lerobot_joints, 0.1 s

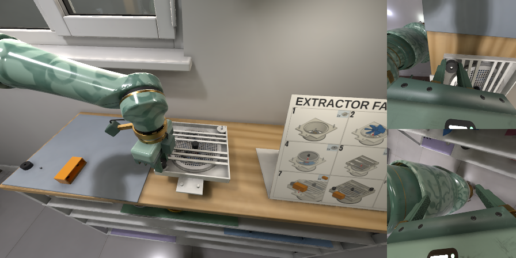R joints -44 34 -7 117 -136 42 -52, 140 -222 561, 19 52 -83, 61 -73 -31, 110. L joints 129 35 -113 126 -104 86 142, 414 128 901, 2 1 -100, 99 -14 2, 26. Torso joints 211. Base. Head 7 44. Camera 205 10 1248, 71 9 -70, 13 -99 0
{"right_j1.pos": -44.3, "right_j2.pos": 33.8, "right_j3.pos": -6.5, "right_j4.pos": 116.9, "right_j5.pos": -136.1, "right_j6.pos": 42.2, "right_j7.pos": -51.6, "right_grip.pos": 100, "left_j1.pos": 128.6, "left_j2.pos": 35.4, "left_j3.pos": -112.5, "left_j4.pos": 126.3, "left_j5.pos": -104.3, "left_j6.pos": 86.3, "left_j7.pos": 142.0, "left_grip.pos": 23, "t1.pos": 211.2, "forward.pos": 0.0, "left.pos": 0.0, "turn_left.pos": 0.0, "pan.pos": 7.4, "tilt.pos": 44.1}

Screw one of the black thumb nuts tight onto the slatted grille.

{"right_j1.pos": -44.3, "right_j2.pos": 33.8, "right_j3.pos": -6.5, "right_j4.pos": 116.9, "right_j5.pos": -136.1, "right_j6.pos": 42.1, "right_j7.pos": -51.6, "right_grip.pos": 100, "left_j1.pos": 129.6, "left_j2.pos": 34.9, "left_j3.pos": -113.5, "left_j4.pos": 126.2, "left_j5.pos": -103.4, "left_j6.pos": 85.3, "left_j7.pos": 120.2, "left_grip.pos": 0, "t1.pos": 211.2, "forward.pos": 0.0, "left.pos": 0.1, "turn_left.pos": 0.0, "pan.pos": 7.3, "tilt.pos": 44.2}
